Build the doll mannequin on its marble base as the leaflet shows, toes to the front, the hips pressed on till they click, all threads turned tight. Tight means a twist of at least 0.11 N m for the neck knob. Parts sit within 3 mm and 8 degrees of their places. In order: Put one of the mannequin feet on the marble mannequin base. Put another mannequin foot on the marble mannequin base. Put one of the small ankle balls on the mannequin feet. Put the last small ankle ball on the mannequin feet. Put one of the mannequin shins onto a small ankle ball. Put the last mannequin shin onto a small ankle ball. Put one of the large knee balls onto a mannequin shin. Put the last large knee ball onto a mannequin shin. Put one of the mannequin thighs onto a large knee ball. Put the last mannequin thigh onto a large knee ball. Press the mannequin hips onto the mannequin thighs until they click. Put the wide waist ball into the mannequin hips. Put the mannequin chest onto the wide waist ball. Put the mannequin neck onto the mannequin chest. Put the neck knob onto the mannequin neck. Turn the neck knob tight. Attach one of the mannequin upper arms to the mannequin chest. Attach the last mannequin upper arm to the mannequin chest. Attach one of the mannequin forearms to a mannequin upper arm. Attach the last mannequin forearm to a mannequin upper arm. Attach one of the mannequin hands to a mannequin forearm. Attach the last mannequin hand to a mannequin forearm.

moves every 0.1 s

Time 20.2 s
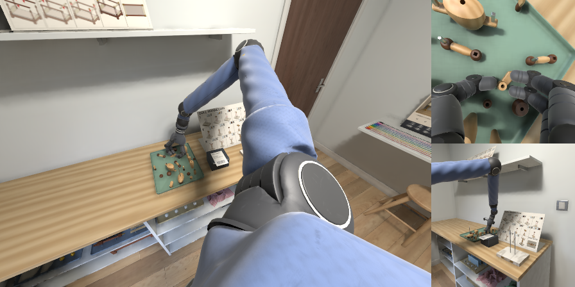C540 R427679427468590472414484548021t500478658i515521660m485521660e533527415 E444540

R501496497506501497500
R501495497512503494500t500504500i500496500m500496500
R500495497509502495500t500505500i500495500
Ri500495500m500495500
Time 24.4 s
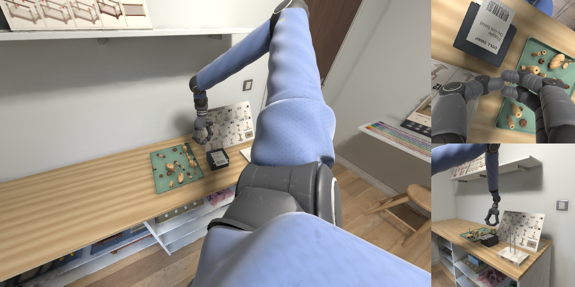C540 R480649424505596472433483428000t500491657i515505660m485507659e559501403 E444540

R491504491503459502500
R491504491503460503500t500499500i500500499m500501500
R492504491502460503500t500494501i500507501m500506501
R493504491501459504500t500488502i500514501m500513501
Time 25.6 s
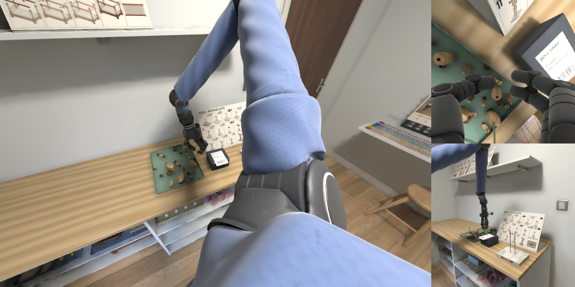C540 R470657415516599500591485461024t500476659i515523660m485523660e527487400 E444540

R492506491497460502500e501512507
R492507490497460501500e495507504
R491508490497461501500e487503501
R491508491497467500500e496513507
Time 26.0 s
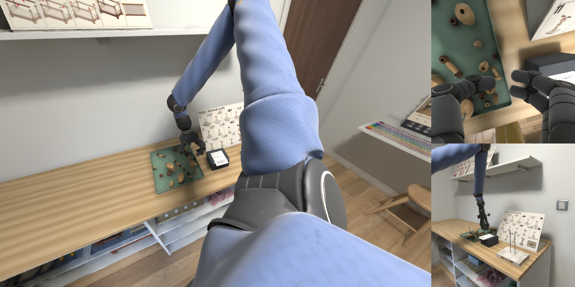C540 R466660411513599504597486520024t500476659i515523660m485523660e524488401 E444540

R493509493498477500500e502518510
R497508495499487501500e500513507
R499503496e499506503
R500499497500499500500e500504502
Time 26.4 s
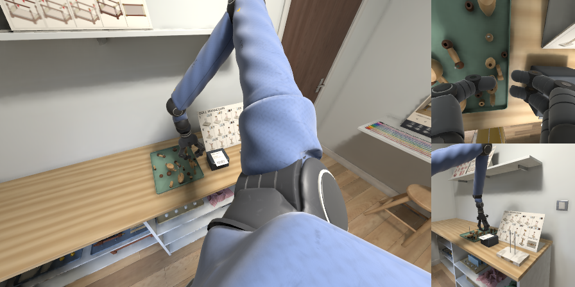C540 R465664410512599505592487537024t500476659i515523660m485523660e523493403 E444540

R500498498
hold
hold
R500501500
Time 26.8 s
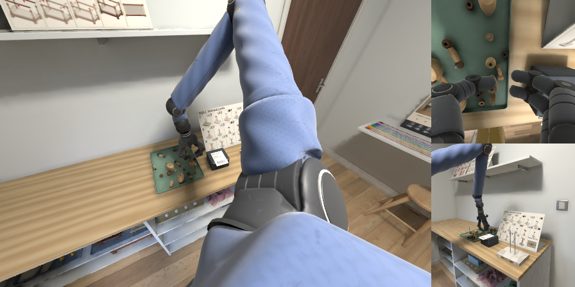C540 R465664410512599505592487537024t500476659i515523660m485523660e523493403 E444540

R499503500
R499506500
R500509499
R500511499
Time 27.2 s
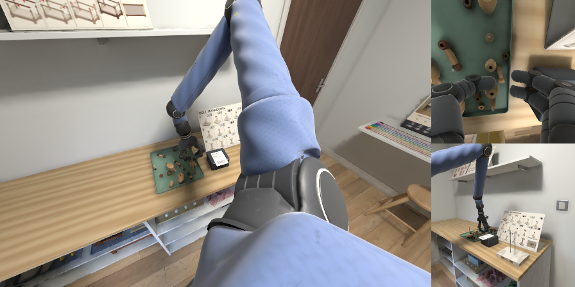C540 R464668410513599504592487537024t500476659i515523660m485523660e521495404 E444540

R500511499
R500511499
R501512498
R500510498
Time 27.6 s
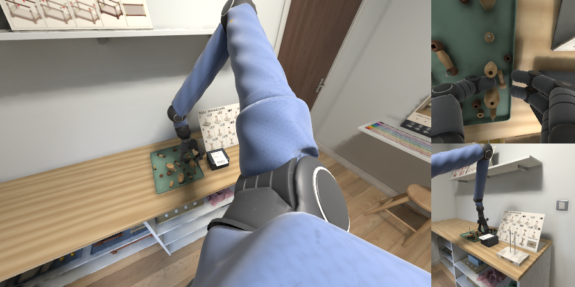C540 R464674410513599505592487537024t500476659i515523660m485523660e519499406 E444540

R501508498
R501506498501504501500
R502505497501508501500
R502503497500509500500
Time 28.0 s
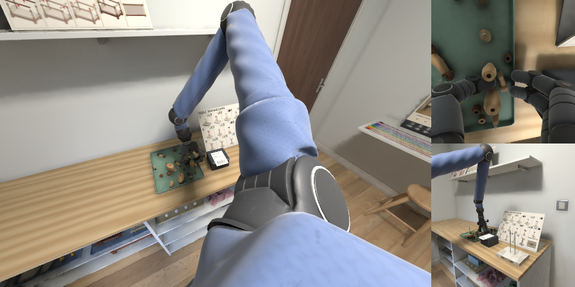C540 R465677409512599504595487530024t500476659i515523660m485523660e518502407 E444540

R502501497500508500500
R501499497500505500500
hold
hold
Rt500505500i500495500m500496500
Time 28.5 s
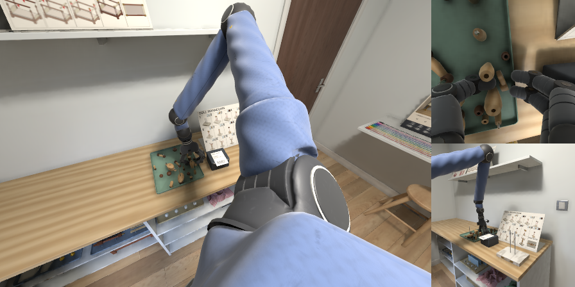C540 R465677409513599503596487524024t500476659i515523660m485523660e519503408 E444540

Rt500506500m500495500
Ri500495500m500495500
Rt500504500i500494500m500495500
Ri500495500m500495500
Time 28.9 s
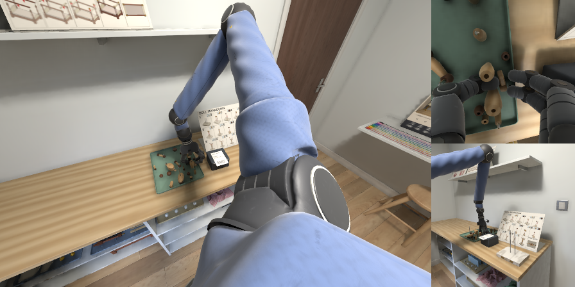C540 R465677409513599503596487524012t500482659i515517660m485517660e519503408 E444540

Rt500503500i500494500m500495500
Rt500503500i500494500m500495500
Rt500504500i500494500m500495500
R500499499t500499500i500498500m500499500
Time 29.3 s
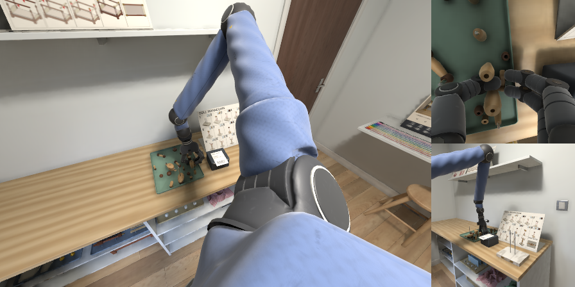C540 R465677409513599503596487524004t500485659i515511661m485512661e519503408 E444540

Rt500501498i500499498m500498498
Rt500502498i500498498
R500499499t500503498
Rt500503499m500497499
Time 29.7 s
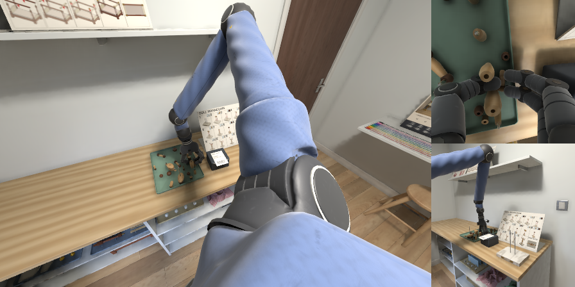C540 R465677409513599503596487524004t500485658i515510660m485512660e519503408 E444540

hold
Rt500504498i500497498
Rm500497499
R500498500500497500500
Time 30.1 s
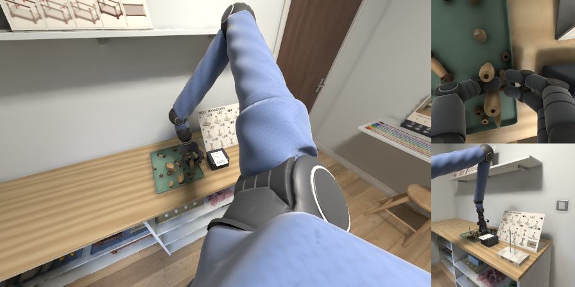C540 R465677409513599503596487524003t500485658i515511660m485512660e519503408 E444540

R500496501500494500500
R500494501500493500500
R500492501500493500500
R500490501501494500500
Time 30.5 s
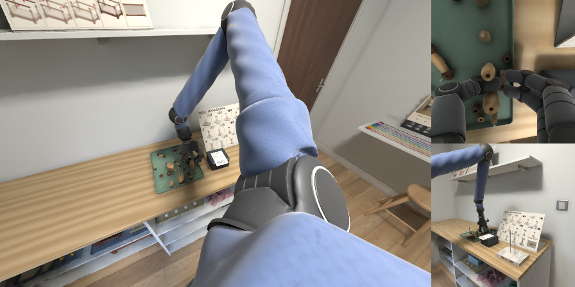C540 R465675410512599504593487534003t500485658i515511660m485511660e519501407 E444540

R500488500501496500500
R500485499
R500483498
R500481498
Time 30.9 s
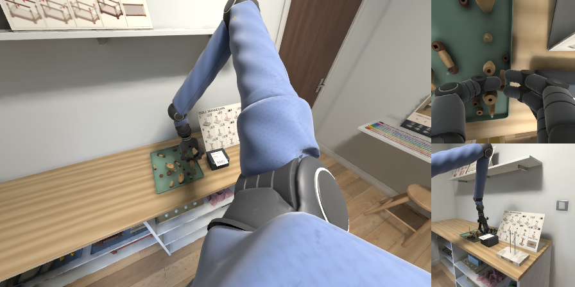C540 R465670410512599505592487537003t500485658i515511660m485511660e521497405 E444540

R501480499
R500479499
R500482499
R500489499
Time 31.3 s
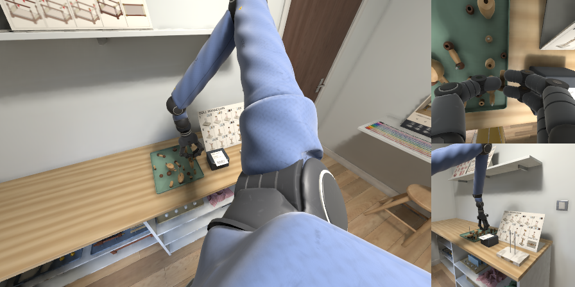C540 R465662411512599505592487537003t500485658i515511660m485511660e525491403 E444540

hold
hold
R507492499500502500500
R516485499500504501500
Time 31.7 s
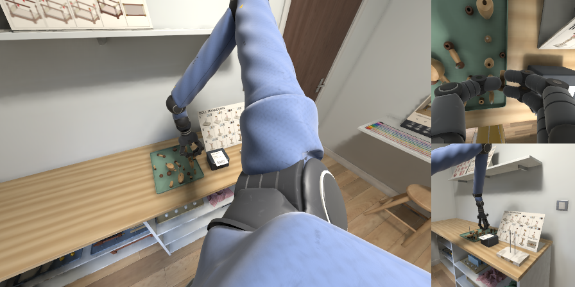C540 R466660411512599505592487536003t500485658i515511660m485511660e527490402 E444540

R526483500499509503500
R534484501499513504500
R536487501499516505500e558504494
R534490501499518505500e545495489
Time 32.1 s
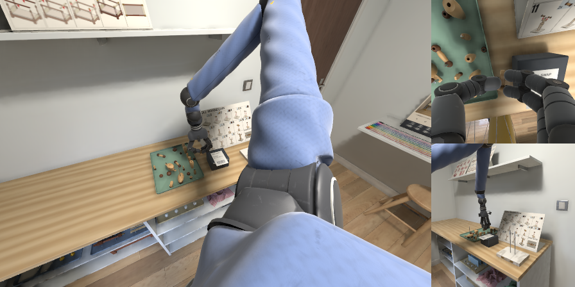C540 R479654411506600502598494518003t500485658i515511660m485511660e550490400 E444540

R533491500499519505500e532483483
R534490500500520505500e527477479
R537490500501522506500e527475476
R540490500501524507500e523473474
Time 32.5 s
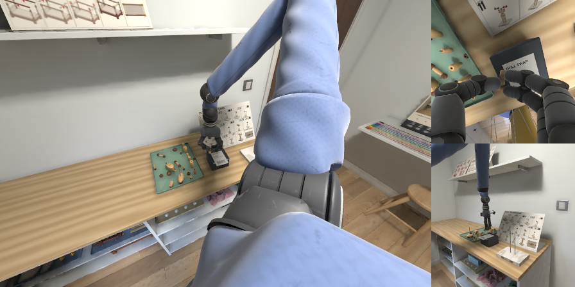C540 R494650412498600501599503487003t500485658i515511660m485511660e564479390 E444540

R541490500502526507500e517471473
R542491500503527507500e515473473
R543492499504528507500e527483474
R546493500505529507500e539493475
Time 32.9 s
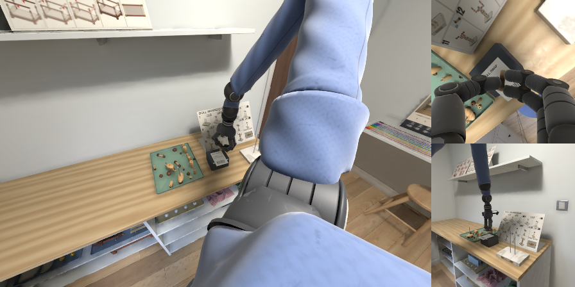C540 R510647413489599507587513453003t500485658i515511660m485511660e574468377 E444540

R548499500505529507500e540499478
R548506499506527506500e534505485
R545516499506525504500e528512495
R539526500506521503500e522522507
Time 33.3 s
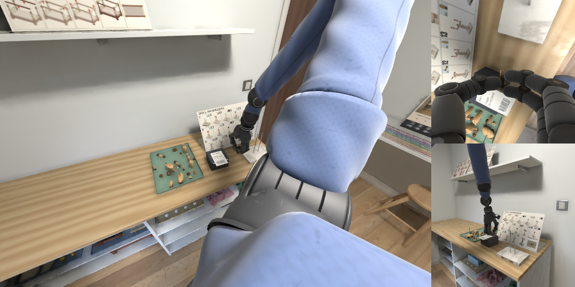C540 R532650414485596522554527420003t500485658i515511660m485511660e589469369 E444540

R530536499504515502500e517532517
R520542499502507500500
R511541499
R505531499
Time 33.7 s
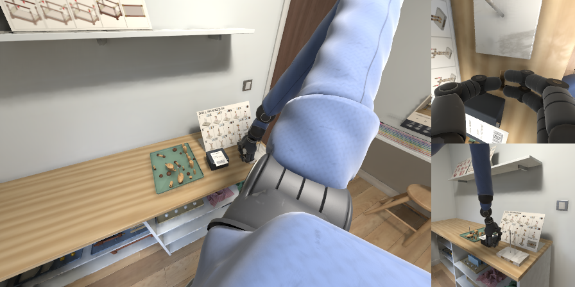C540 R542668414486595527542530414003t500485658i515511660m485511660e595483377 E444540

R502519498
R500507497
R500500498
hold
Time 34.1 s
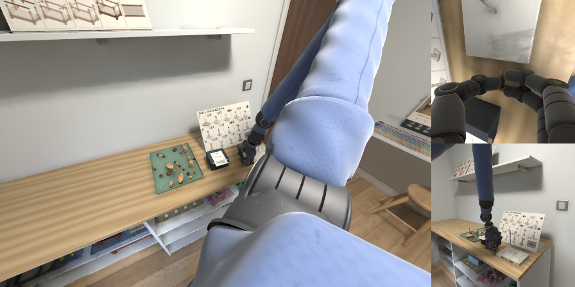C540 R543673414487595528542531414003t500485658i515511660m485511660e596488380 E444540

hold
hold
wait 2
R499498500
hold
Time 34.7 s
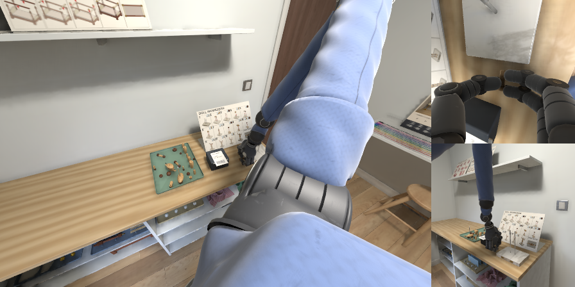C540 R542673414487595528542531414003t500485658i515511660m485511660e596489381 E444540

hold
hold
R500504497
R499509495
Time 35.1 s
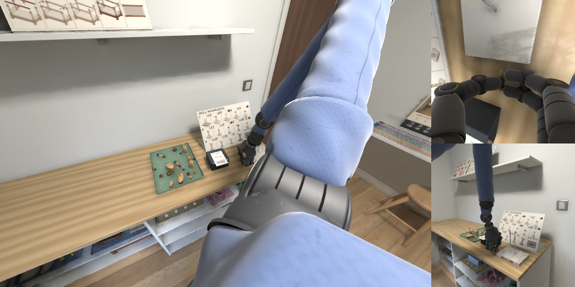C540 R542675414487595527542530414003t500485658i515511660m485511660e596490381 E444540

R499509496500501501500
R500506498
R500504499501500500500
R501502498t500502499m500499500
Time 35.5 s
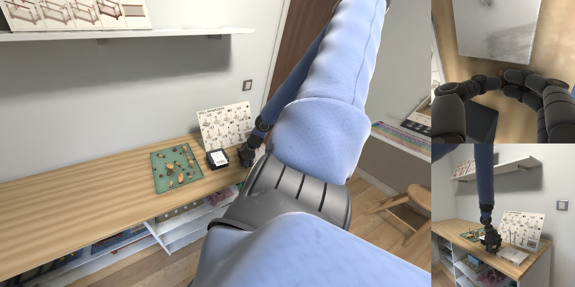C540 R542678414486595528541531414003t500485658i515511660m485511660e597493383 E444540

R501501497t500501500i500499500
R501500496t500499500i500501500m500501500
R502500496t500498500i500503500m500503500
R502500495t500496500i500504500m500504500
